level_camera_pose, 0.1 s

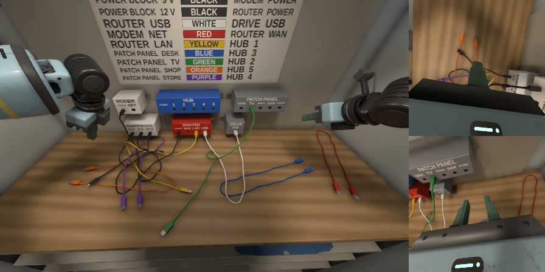R 351 260 403, -8 64 76, 100 1 10, 34. L -359 299 359, -43 90 4, 7 -2 100, 0. Base. Head 0 40. Camera 482, 0 64 76, 100 0 0
R588565351492564576600501510034 L410575340457590504507498600000 B500500500 E500500

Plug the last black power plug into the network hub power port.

L409581338455589491478499598000
